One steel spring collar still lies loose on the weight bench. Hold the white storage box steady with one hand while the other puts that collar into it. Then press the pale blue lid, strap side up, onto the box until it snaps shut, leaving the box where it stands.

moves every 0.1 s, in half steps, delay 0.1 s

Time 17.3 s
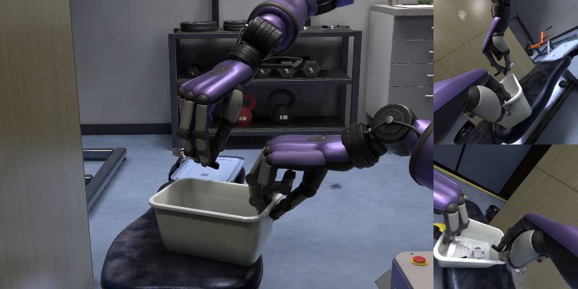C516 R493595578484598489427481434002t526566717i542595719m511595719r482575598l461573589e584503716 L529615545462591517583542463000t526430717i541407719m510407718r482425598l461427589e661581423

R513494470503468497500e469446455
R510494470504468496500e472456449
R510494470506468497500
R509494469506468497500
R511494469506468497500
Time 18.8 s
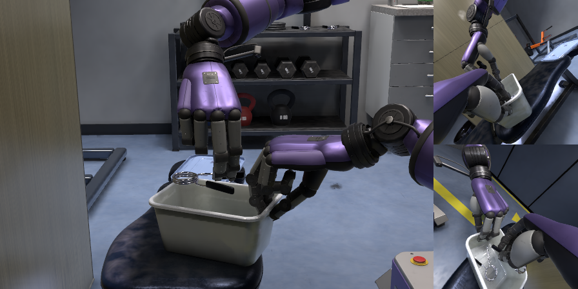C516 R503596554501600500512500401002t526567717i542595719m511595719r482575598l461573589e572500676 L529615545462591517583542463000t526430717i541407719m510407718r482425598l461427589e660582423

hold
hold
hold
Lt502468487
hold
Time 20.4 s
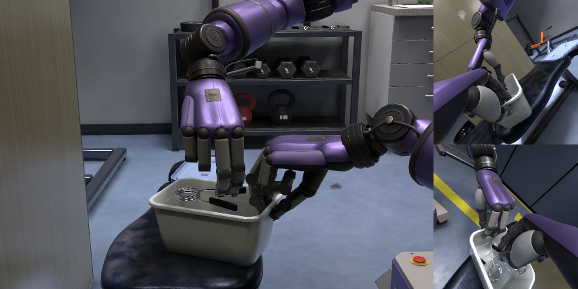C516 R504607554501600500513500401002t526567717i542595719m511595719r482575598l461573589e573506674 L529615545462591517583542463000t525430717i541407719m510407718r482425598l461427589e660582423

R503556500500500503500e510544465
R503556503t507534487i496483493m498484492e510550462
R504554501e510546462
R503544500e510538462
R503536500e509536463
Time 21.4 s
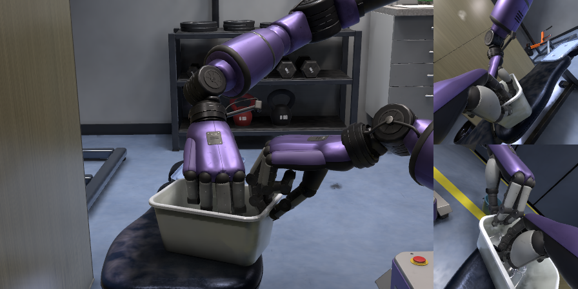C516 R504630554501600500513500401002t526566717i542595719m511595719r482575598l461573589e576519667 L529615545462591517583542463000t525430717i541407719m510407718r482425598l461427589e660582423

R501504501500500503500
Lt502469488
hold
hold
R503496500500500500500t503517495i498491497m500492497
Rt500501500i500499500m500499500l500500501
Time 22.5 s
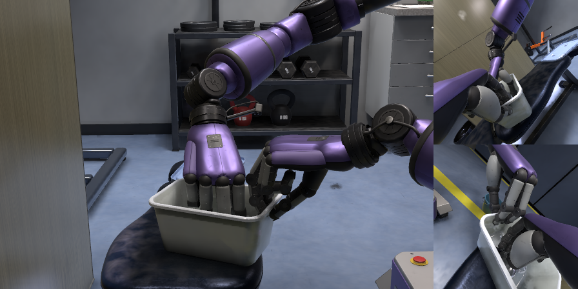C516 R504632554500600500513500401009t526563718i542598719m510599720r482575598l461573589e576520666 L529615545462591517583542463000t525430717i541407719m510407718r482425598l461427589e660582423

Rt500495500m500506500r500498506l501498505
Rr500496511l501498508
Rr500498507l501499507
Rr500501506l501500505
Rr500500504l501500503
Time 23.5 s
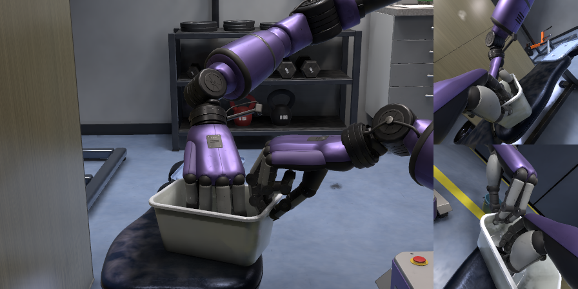C516 R504632555500600500513500401024t526557717i542607720m511607719r483571615l463568604e576520666 L529615545462591517583542463000t525430717i541407719m510407718r482425598l461427589e660582423

R501456501 Lt500501500i500498500m500499500l500500501
R503434500 Lt500502500i500497500m500497500l501500500
R501418499e489466497 Lt500503499i500496499m500496499l501500500
R500410500e489462494 Lt500507500i500492500m500491500r500501503l501501503
R500410503e490464493 Lt501517499i500484500m500484500r500500506l502505505
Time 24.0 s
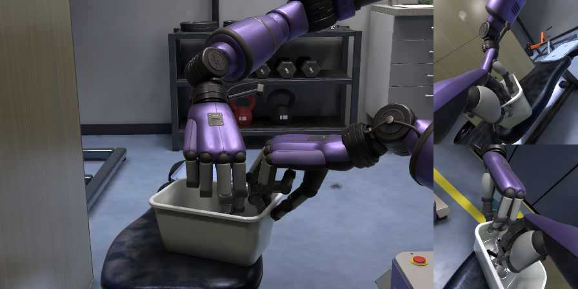C516 R504617555499600500513500401024t526557717i542607720m511607719r483571615l463568604e574513672 L529615545462591517583542463005t525434717i541403719m510403719r482425598l461427590e661582423

R501414507500502497500e492468497 Lt501518501i500481501m501482501r500502506l502504506
R501428518499508499500e494478514 L503498500r500506508l502504506
R501444535497514500500e501484541 L501498499m501492500r500504507l501500509
R500462557496522501500e510490569 L499486499m500496500r500501504l500499506
R498478575493530501500i500499499e518498586 L499466499m500497500r500500504l500499505
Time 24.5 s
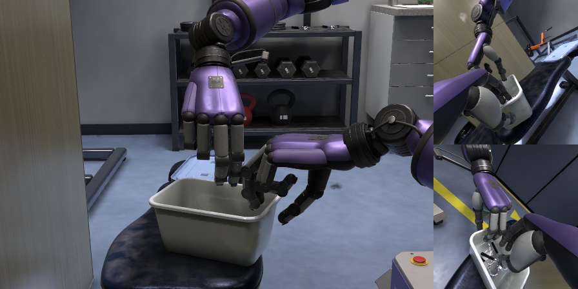C516 R504598560497600500504500400025t526557717i542608720m511607719r483571615l463568604e573500683 L529614545461590517582543463045t526453718i541383720m511382719r483430610l463432601e661582423

R497488585493534501500e525498593 L503440497500498497500m499500500r500500504
R498490586492534503500e529494592 L507422493503496497500m500501500l501500502
R500490585493534501500e531490582 L514414483507492493500r500500503
R498490583494534503500i500500501e531484574 L520410469511486489500m500501500
R498488583494532503500e529484564 L526408458514482483500
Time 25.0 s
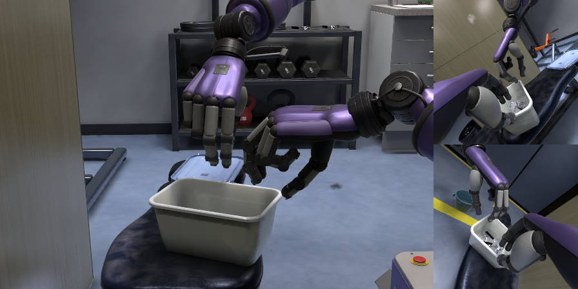C516 R502595582492599494470492405024t526557717i542607719m511607719r483571615l463568604e580491713 L531596542463591520585542469045t526454718i541383720m511382719r483430615l463431604e657579421

R501492583496532501500 L530410453517480480500
R500492582497534503500 L530412453517478480500e473488496
R502494579497534503500 L530418456516480482500e467490498
R502498576496534501500 L523432463511484486500e467492504
R504506572497534500500 L517454475506488489500e467494507
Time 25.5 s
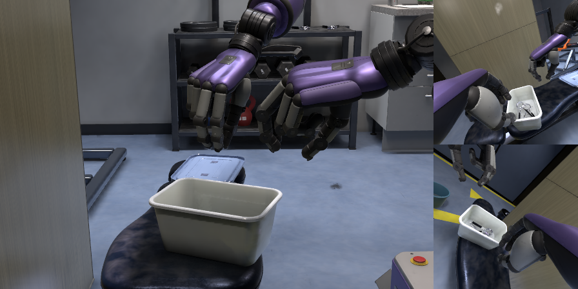C516 R501592604484598491441484421024t526557717i542607720m511607719r483571615l463568604e592486734 L539572530472591531594532493045t526454718i541383720m511382719r483430615l463431604e656576418

R504514566497532503500 L509476486500494492500e470496510
R504518561497532503500 L503492494e476498510
R503522559497534503500 Le482498507
R501524558499534504500
R501526558499534504500 L503498500
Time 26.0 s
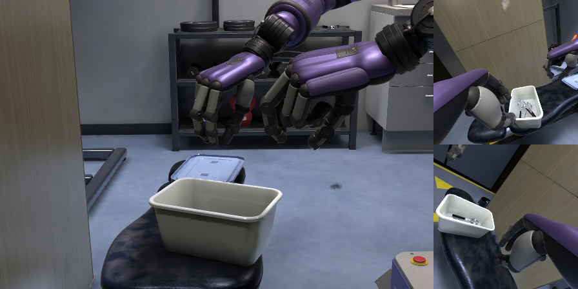C516 R500595622479597491419477446024t526557717i542607720m511607719r483571615l463568604e606500748 L541568528475591532596528497045t526454718i541383720m511382719r483430615l463431604e653576418

R500526559497536506500 L503498500500498500500
R500526559497536506500
R501526558497534503500
R498524558497534503500e510538493
R500524559499536504500e507536490
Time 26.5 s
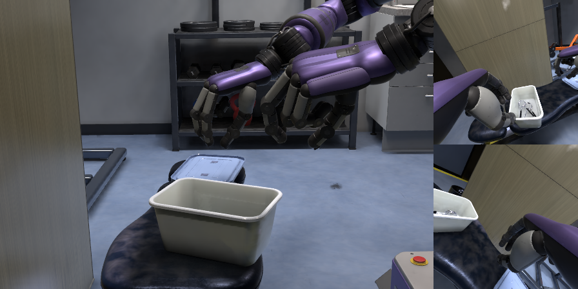C516 R499601638472596494407471478024t526557717i542607720m511607719r483571615l463568604e617515753 L541568528475591532596527498045t526454718i541383720m511382719r483430615l463431604e653576418

R501524558499536504500e506540486
R500526557499536504500e502540482
R498528558499536501500
R497532559499532499500
R490538564500526494500
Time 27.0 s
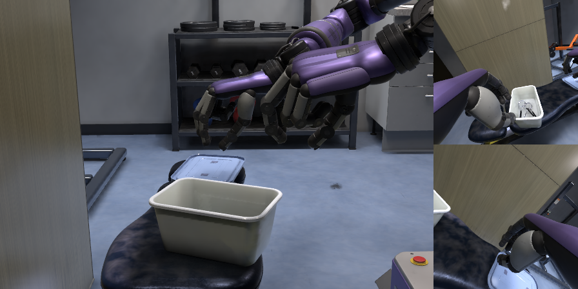C516 R498607654467594499406467512024t526557717i542607720m511607719r483571615l463568604e622523753 L541568528475591531596527498045t526454718i541383720m511382719r483430615l463431604e652576418

R481548569501518487500e487508487
R476556572502510482500e484496490
R471556571502504482500e483490491
R476544561501500484500e484494490
R484532544500500489500
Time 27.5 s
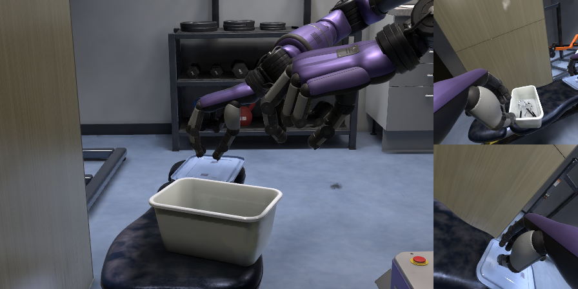C516 R493621673480598501404481522024t526557717i542607720m511607719r483571615l463568604e621523753 L541568528474591532596528498045t526454718i541383720m511382719r483430615l463431604e653576419

R493516524
R499502510501502501500
hold
R503498497501500501500
hold
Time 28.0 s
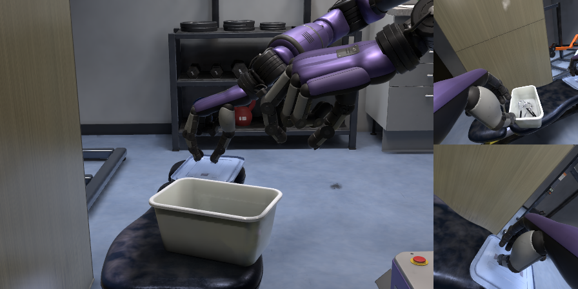C516 R491625677484599501404485523024t526557717i542607720m511607719r483571615l463568604e621522753 L541568528474591532596527498045t526454718i541383720m511382719r483430615l463431604e653576419

hold
hold
Rt500500501i500501500
Rt500489503i501516502m501506502r500500502
Rt499464504i501544501m500527503r499501524l500499507
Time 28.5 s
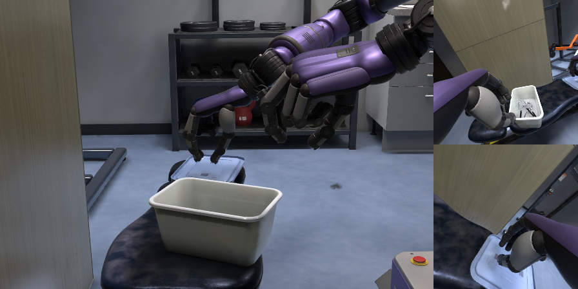C516 R491625677484599501404484522025t526556718i542607720m511607719r483571615l463568604e621522753 L541568528474591531596527498045t526454718i541383720m511382719r483430615l463431604e652576419

Rt499428496i498576491m499559499r495533569l499507547
Rt498419485i495572484m496581486r493595582l493557579
Rt503438480i494554480m496570480r495621553l484621556
Rt500470486i496525488m497540484r501590513l489625507
Rt501489493i499511494m499515492r503537495l493576478
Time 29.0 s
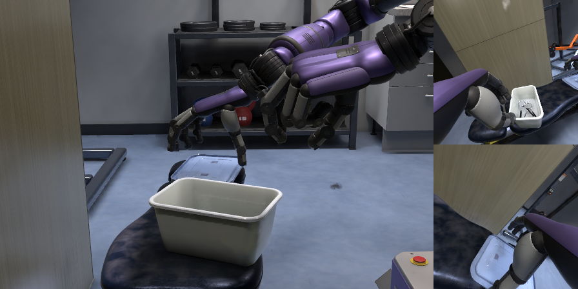C516 R491625677484599501404484522168t527462705i537701704m507699706r476676704l451657686e621523753 L541568528474591531596527498045t526454718i541383720m511382719r483430615l463431604e652576419

Rm500504498r501521493l502521487
Rr500515495l501506495 Li500499500
Lt500510502i501486501m500494501r500500502
Lt499537502i500459499m500472501r499502519l501503509
Lt498562495i497438492m499441495r495467569l500494547
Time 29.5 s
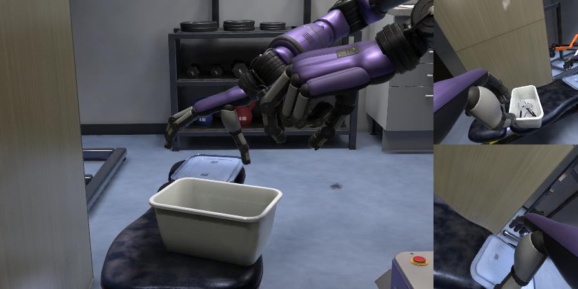C516 R491625677484599501404484522168t526457701i537707701m507707702r478708696l451704663e621522753 L541568528474591532596527498057t526459719i542374720m511379720r483430617l463432605e652576419

Lt499571485i495429481m497429486r490404583l493443579
Lt502551484m496441482r495364552l483380555
Lt497527488i498475489r500397510l487376508
Lt497511493l495429482
Lt500505497i500498499r502489496l502475483
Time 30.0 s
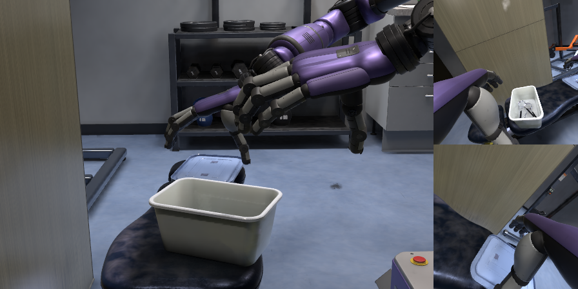C516 R491625677484599501404484522168t526456701i537707701m507707702r478708696l451704662e621522753 L541568528474591532596528498168t524540704i537294702m507294703r477298698l449310673e653576418

R500500500 Lt503502498l502491493
R497508500500500494500
R493518499500502489500
R486532497499502484500
R484542496499502482500
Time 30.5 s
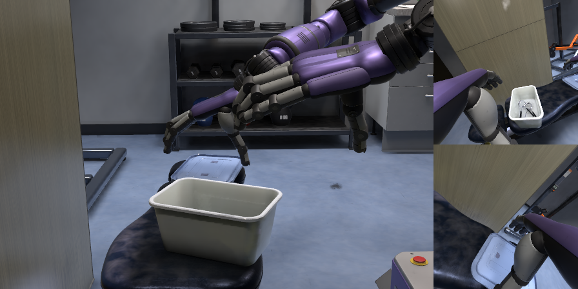C516 R490628677491600501403491523168t526456701i537707701m507707702r478708696l451704662e619523751 L541568528474591531596528498168t526543701i537293701m507293702r478293696l450296662e653576418

R490546499499502487500e459514456
R496542499500502494500
R500532500
R501524499
R501516501
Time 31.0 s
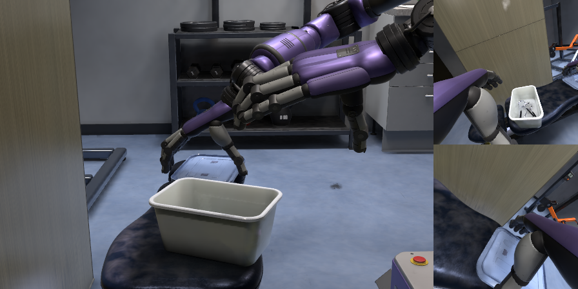C516 R489640676502600500403502524168t526456701i537707701m507707702r478708696l451704662e612525744 L541568528474591531596528498168t526543701i537293701m507293702r478293696l450296662e652576419

R503510500
hold
hold
hold
hold
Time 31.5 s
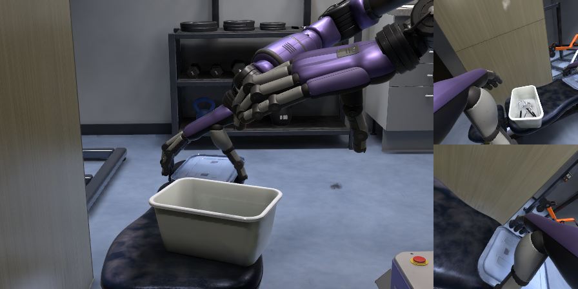C516 R488642676500600500403500524168t526456701i537707701m507707702r478708696l451704662e613527744 L541568528474591532596527498168t526543701i537293701m507293702r478293696l450296662e652576419

Rt501505502i500496504m500496504r500496504l500494505
Rt501511507i500488510m500488510r500488510l500487511
Rt501512508i500488510m500488510r500488510l500488510
Rt500509506i500487509m500487509r500487509l500489508
Rt500503502i500494504m500495504r500494504
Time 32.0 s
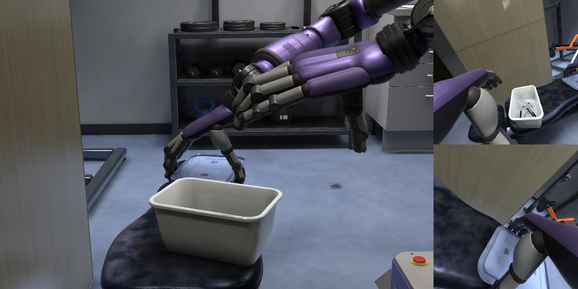C516 R488642676500600500403500524168t526467708i537696710m507696712r478696706l451692673e613527744 L541568528474591532596527498168t526543701i537293701m507293702r478293696l450296662e652576419

Rt500495497i500498501m500500499r500494503l500496503
Rt500502499i500494502m500499499r500498500
Rt500516503i499488503m500494500r500497501
Rt501528507i499484504m500491501
Rt500524507
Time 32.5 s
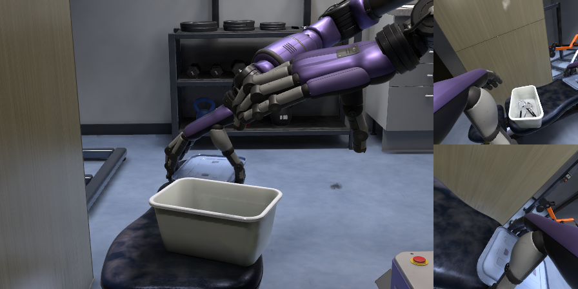C516 R489642676500600500403500524168t527469708i537693712m507692713r478692708l451686677e613527744 L541568528475591532596527498168t526543701i537293701m507293702r478293696l450296662e652576419

Rt499527506i500477508m500486505r500495501l500495503
Rt497526505i500476509m500485505
hold
R501500501i500474508
R501494501
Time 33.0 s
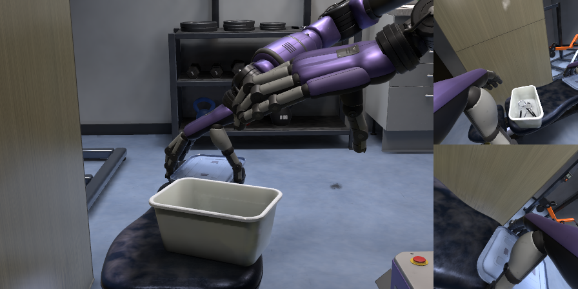C516 R488642676500600500403500524168t529472710i537695712m507694714r478693708l451681680e613526744 L541568528474591532596527498168t526543701i537293701m507293702r478293696l450296662e652576419

R501486501t495525504
R503466500
R504448499499500501500
R509430492493500501500e499476510 L501498504503502500500
R517420483487500501500t494524504m501484503r501494502e506472520 L499498513507504499500
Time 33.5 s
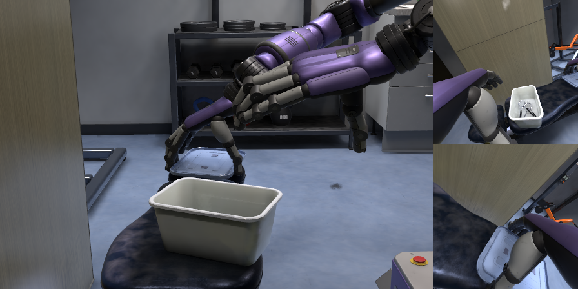C516 R489634676498600499403499524168t529472710i537696712m507694714r478693708l451681680e614524746 L541568528475591532596527498168t526543701i537293701m507293702r478293696l450296662e652576419

R528412475479500504500e522476531 L494500525514506494500
R541414468472500506500e537482540 L490502541520508492500
R545418463467502507500e544486541 L486502554527508490500
R545422463465502507500e545488537 L484504561533510490500
R543428463462500507500t495523503i500475508e545488534 L483504562535510490500
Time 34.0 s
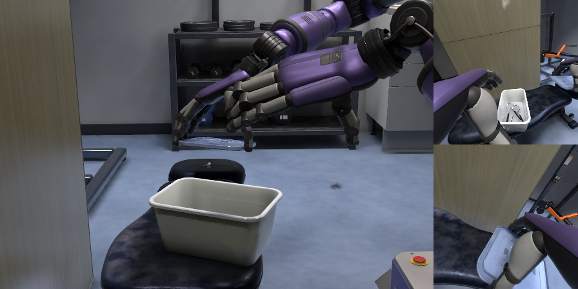C516 R496613668491597480404497526168t527472710i537695712m507694714r479694708l451681680e625517759 L539569538484587546598521495168t526543701i537293701m507293702r478293696l450296662e651577421

R541432468462500507500 L483502562535508490500
R541438468462500507500 L484506564537508489500
R541440468462500507500t494521503i500475508 L483506565538508490500
R540440469462500510500 L484506564535506490500
R538442468462500510500 L483506565535506490500
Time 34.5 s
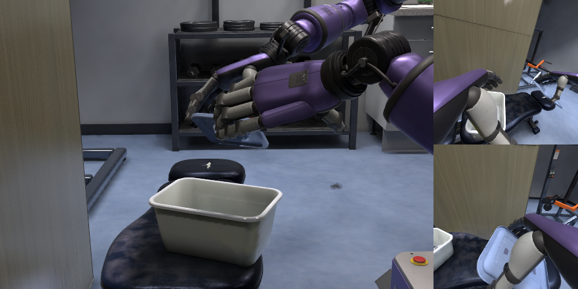C516 R508593656480582447404496529168t527472710i537696712m507694714r479694708l451681680e642515769 L535570560504567574598510485168t526543701i537293701m507293702r478293696l450296662e649581429

R540444466462500510500t495520503i500476508 L483508565535504490500
R538444468462500510500 L483508565535504490500
R538448468463500508500e534518506 L484508561533504490500
R536450470465500510500t495519502m500485503e525520500 L486508559530502490500
R531456469466500508500 L488510554527500490500
